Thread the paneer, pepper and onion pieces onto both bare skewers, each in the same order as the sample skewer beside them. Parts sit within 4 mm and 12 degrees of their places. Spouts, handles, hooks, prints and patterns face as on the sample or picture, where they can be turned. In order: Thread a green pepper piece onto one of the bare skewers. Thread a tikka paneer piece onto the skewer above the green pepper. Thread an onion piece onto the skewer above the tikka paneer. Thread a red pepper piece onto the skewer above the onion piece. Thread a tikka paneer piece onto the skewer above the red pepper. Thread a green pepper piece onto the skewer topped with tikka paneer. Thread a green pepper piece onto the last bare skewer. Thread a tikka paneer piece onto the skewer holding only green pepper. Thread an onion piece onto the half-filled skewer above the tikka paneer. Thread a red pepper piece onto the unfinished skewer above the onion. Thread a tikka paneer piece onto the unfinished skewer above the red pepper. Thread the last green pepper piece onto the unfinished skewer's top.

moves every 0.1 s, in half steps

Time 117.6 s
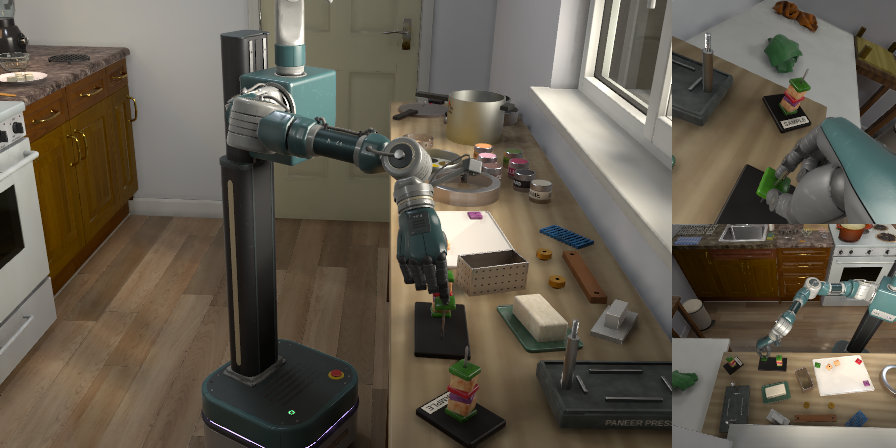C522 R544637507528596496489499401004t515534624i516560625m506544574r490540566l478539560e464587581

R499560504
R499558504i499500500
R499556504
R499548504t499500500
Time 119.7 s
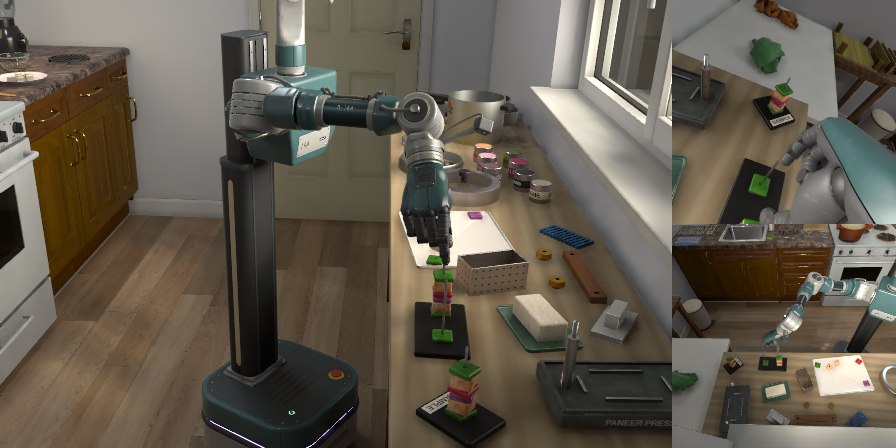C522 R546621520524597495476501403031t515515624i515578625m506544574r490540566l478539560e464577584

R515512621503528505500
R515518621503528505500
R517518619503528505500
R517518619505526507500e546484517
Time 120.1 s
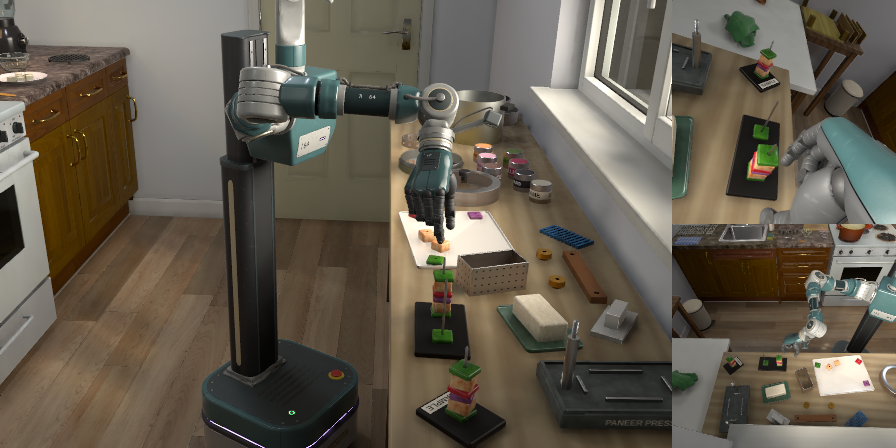C522 R549623546520598492456501410031t515515624i515578625m506544574r490540566l478539560e468574586

R517518622505526507500e552484519
R517516622505528507500e558490521
R517520619505528507500e562496522
R517522619505528507500e566492530
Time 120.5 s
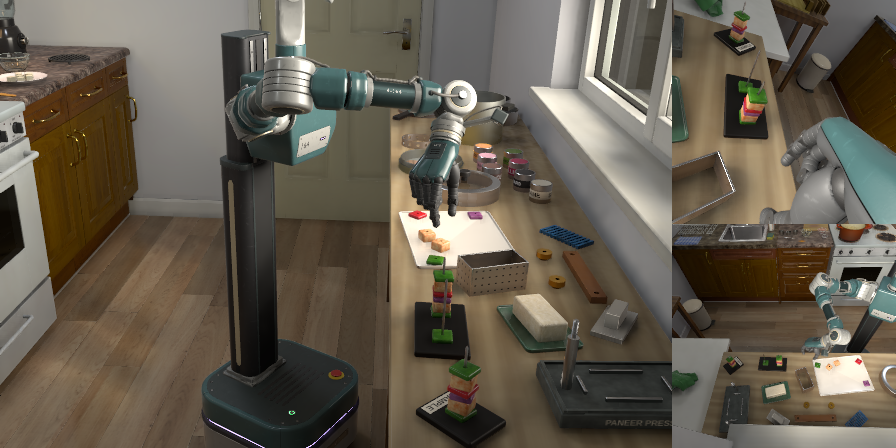C522 R553627571514599491439501421031t515515624i515578625m506544574r490540566l478539560e480570590

R515526618505528507500e567484539
R514542609503526505500e568486543
R514560594503526505500e567498539
R509568569505520504500e555518524
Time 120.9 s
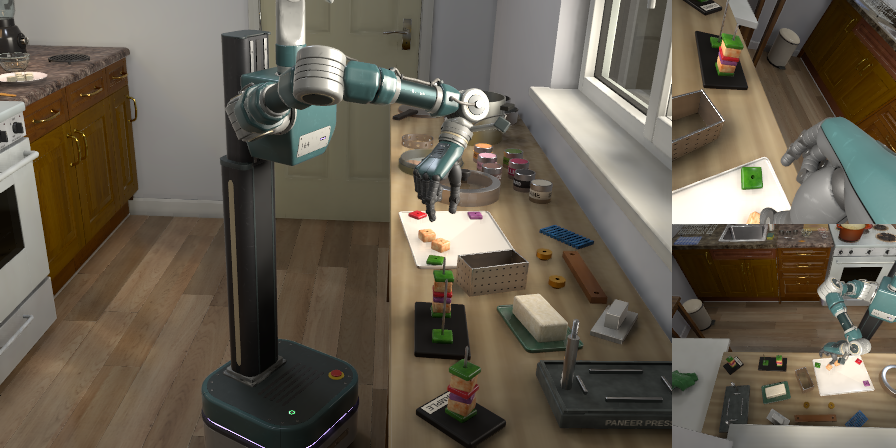C522 R556636594508599491424500435031t515515624i515578625m506544574r490540566l478539560e494568599

R505566545503514503500e540530512
R501552527502508501500
R502534517
R501516508
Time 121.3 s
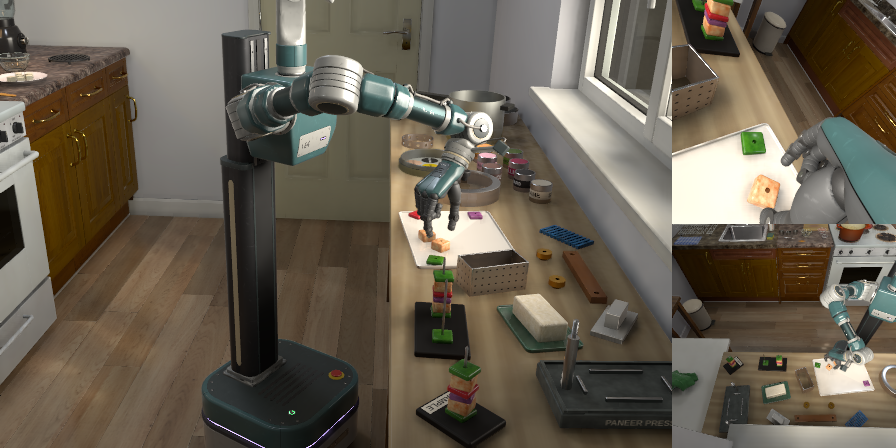C522 R557647600506599491420499440031t515515624i515578625m506544574r490540566l478539560e500573601

R499504504
hold
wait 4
R502500501
hold
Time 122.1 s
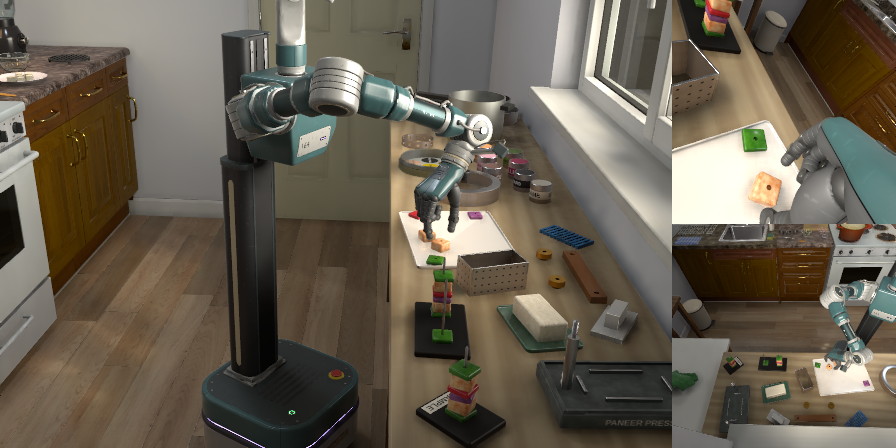C522 R557648601506599492420500440031t515515624i515578625m506544574r490540566l478539560e501573601

hold
hold
R499502502500494500500
R500508503500488500500
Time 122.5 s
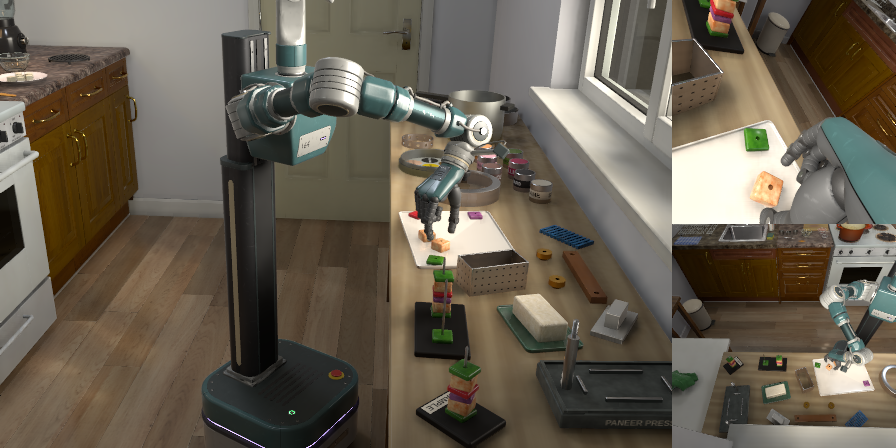C522 R557649600506599492422500438031t515515624i515578625m506544574r490540566l478539560e500573601

R502516501500486500500
R502522501500486500500
R499522502
R499518502
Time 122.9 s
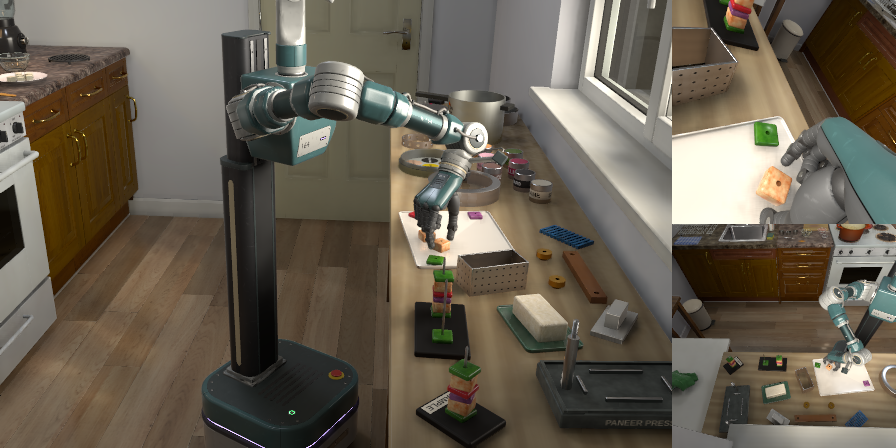C522 R557653600506600492427500432031t515515624i515578625m506544574r490540566l478539560e500575600

R500510503
R500502503
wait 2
Rt500506500i500494500
Rt500511500i500489500
